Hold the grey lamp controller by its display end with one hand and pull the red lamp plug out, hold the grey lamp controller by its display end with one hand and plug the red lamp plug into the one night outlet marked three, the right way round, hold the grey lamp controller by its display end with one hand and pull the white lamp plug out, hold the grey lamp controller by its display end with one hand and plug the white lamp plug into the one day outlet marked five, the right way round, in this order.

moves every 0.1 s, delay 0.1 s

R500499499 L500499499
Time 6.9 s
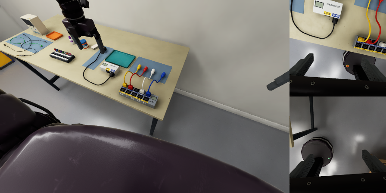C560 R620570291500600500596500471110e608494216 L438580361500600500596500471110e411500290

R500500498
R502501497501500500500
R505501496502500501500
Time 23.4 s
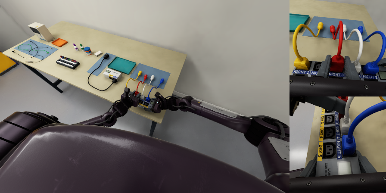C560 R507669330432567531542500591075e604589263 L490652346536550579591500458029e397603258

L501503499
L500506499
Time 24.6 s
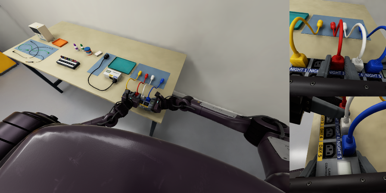C559 R508669331432566531542500591075e604589264 L491657347537548580591499458030e398604259

hold
L500509498
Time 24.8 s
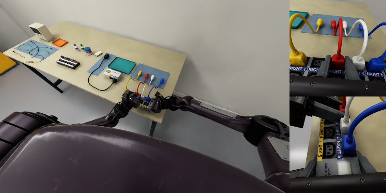C559 R507669331432566531542500591075e604589264 L490659347537548579591500458030e399605259

L500502497497500502500
L500497497498500501500
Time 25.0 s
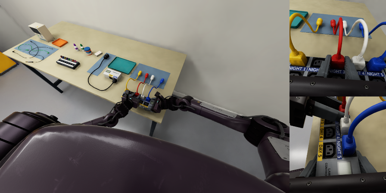C559 R507669331432566531542500591075e604589263 L490659347536549579591500458029e399604259

L500493497
R502504499 L500492497500500500500
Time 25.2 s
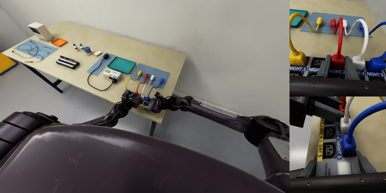C560 R507669330432566531542500591075e604589262 L490658346536551578591500458029e398604258

R502505499500501500500
R502505499
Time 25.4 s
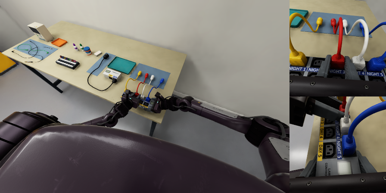C560 R507669330431565531541500591075e604589262 L490658345535551578591501459029e398604258

L501494499
hold
L501495499
L500497499501500499510
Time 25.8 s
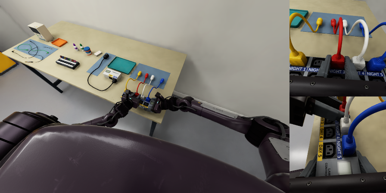C560 R507669330431565531541500591075e605589262 L490658345536551578591501458029e398604258

L500498499501500499504
hold
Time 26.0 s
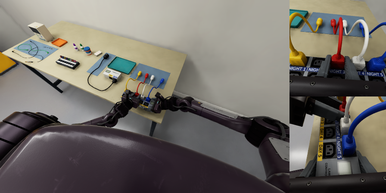C560 R507669330431565531541500591075e605589262 L490658346536551578591500458029e398604258

L499494496
L497489491
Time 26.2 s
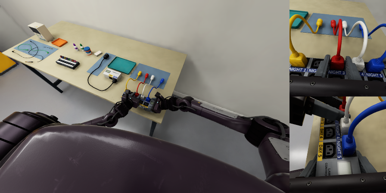C560 R507669330432566531542500591075e605589262 L490657346536550579591500459039e398604258

L497482485
L497474480500501500500
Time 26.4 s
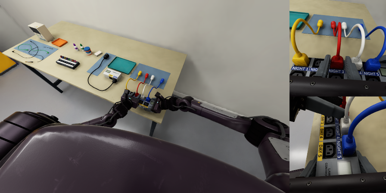C560 R507669330432566531542500591075e604589262 L489654344536550579591500458033e397603258

L509480480
L527496485
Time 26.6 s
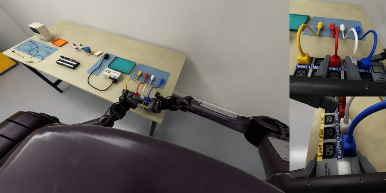C560 R507669330432566531542500591075e604589262 L489648339537550578590500457033e394599257

L530511495
L520520507
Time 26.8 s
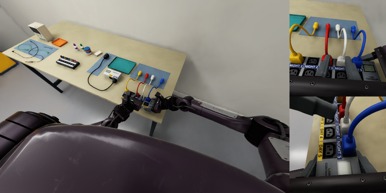C560 R507669330432566531542500591075e605589262 L496649337537550578590500457033e397603255

L509521512
L504517509
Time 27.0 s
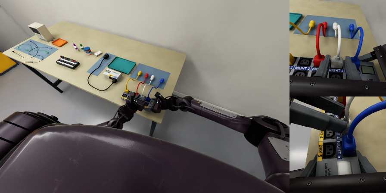C560 R507669330432566531542500591075e604589262 L499655340537550579591500458033e404609255

L502510504e505503506
hold
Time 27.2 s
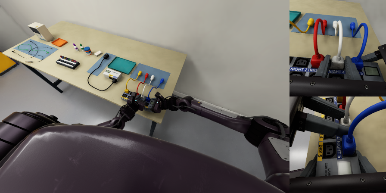C560 R507669330432566531542500591075e604589262 L500657341537550578591500458033e405610255

hold
L500499499500500500467
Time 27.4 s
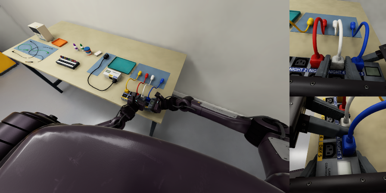C560 R507669330432566531542500591075e604589262 L500657341537550578591500458033e405610256

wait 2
L500500499
hold
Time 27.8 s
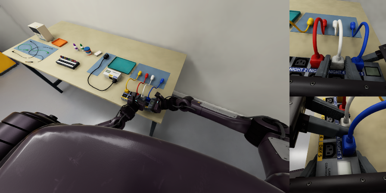C560 R507669330432566531542500591075e604589262 L500657341537550579591500458033e405610256

hold
hold
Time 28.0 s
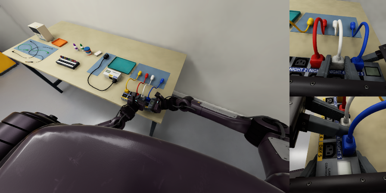C560 R507669330432566531542500591075e604589262 L500657341537550579591500458029e405610256

hold
R502505498 L500497499
R502506498 L500494499501500501500
R502508498 L501492499502500504500
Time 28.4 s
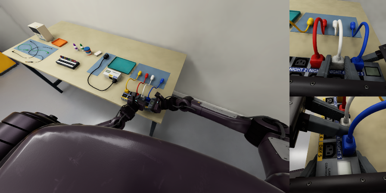C560 R507669330432566531542500591075e604589262 L500657341537550578591500458029e405610256

R503509498500501499500 L501490499503500505500
L501490500500500497500
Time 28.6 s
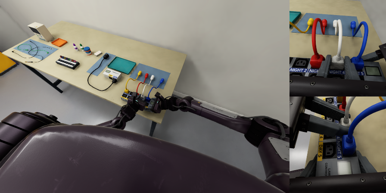C560 R507669330431565531541500591075e604589262 L500657341534551579591505458030e406611256

L501490500497500490500
L501490500501500497500
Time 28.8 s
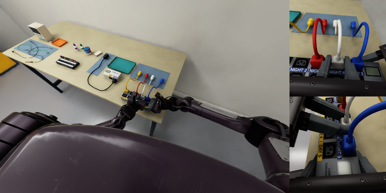C560 R507669330431565532541499591075e604589262 L500657341536551578591500458029e405610256

L502490499506500506500
L502489500503500500500
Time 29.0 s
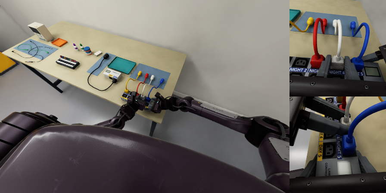C560 R507669330431565532541499591075e605589261 L500656341535551579591504458029e406610256

L500490500498500491500
R502510498498500497500 L500491500501500497500
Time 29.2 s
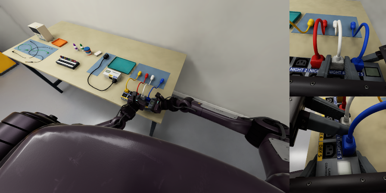C560 R507668330431564533542499591075e604590262 L500656341536551578591500458029e405610256

L501491499505500506500
L501491499502500500500
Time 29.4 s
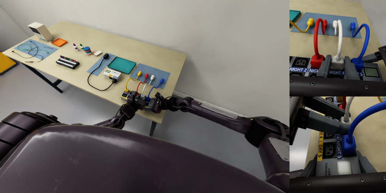C560 R507669330431565532541499591074e605589261 L500656341536551578591501458029e405610256

L501492499498500491500
R503511497 L500492498501500498500
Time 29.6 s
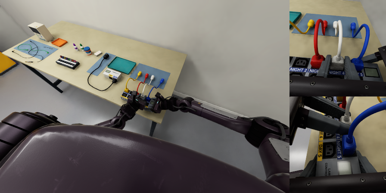C560 R507668330431564533542499591075e604590261 L500655341536551578591499458029e405610256

L501492498506500507500
L501492498504500504500
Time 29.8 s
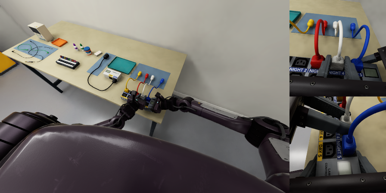C560 R507669330431565532542499591075e605590261 L500654341536551579591501458029e405610256

L499500498499500498500
L499504498497500497500
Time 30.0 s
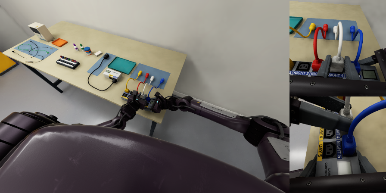C560 R507669331432566532542500591075e604590263 L500652342535549580591503458029e406610256

hold
hold
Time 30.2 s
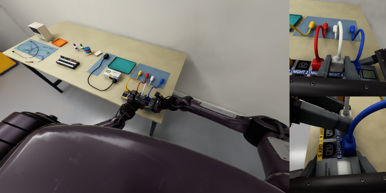C560 R507669331432566532542500591075e604590263 L500653342536550579591500458029e405610256

hold
hold
R502506496 L499496496
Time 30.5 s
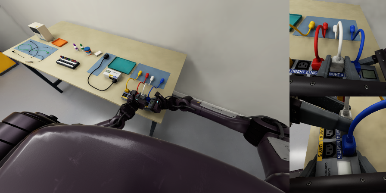C560 R507669331432566532542500591075e604590263 L500653342536549579591500458029e405610256

R502504496500500500500 L498492492
L494493484e490492497
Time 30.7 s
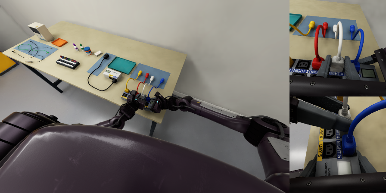C560 R507669331432566532542500591075e604589262 L500652341536550579591500458029e404609256

L493498476
L504500476
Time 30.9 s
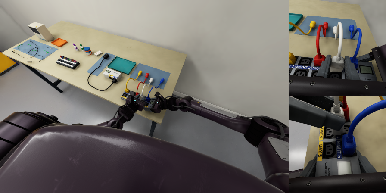C560 R507669330432566532542500591075e604590262 L498651336536550578591500458029e402608255

L516499480
L521499486
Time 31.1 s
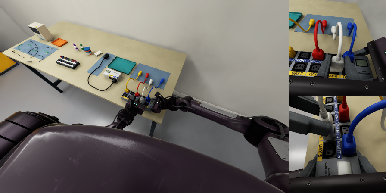C560 R507669331432566532542500591075e604590262 L500651332536550579591500458029e402608253

L519499490
L512501495
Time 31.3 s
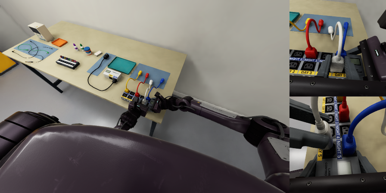C560 R507669331432566532542500591075e604590262 L505651329536550579591501458029e408612250

L504502498
L500503499
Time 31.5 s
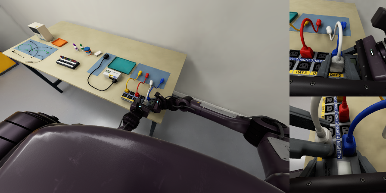C560 R507669331432566532542500591075e604590262 L506652328536550579591501458029e409613250

hold
L500501498
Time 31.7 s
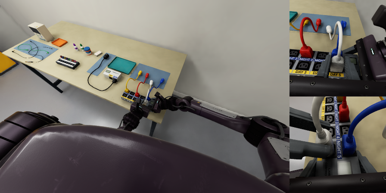C560 R507669331432566532542500591075e604590262 L506652328536550579591500458029e409613250

hold
hold
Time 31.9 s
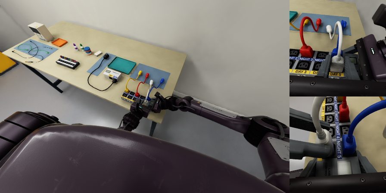C560 R507669331432566532542500591075e604590262 L506652328536550579591500458029e409613249

hold
L501499500501501499500
L500499501501502499500
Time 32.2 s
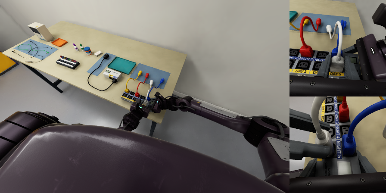C560 R507669331432566532542500591075e604590262 L506652328536550579591500458029e409613249

L500500501
L500500500500501500500
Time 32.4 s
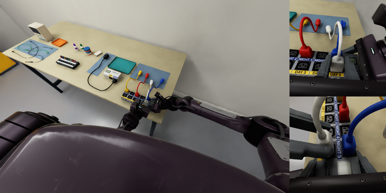C560 R507669331432566532542500591075e604590262 L506652329538549578590500457029e407612250

L501501499
L501502499
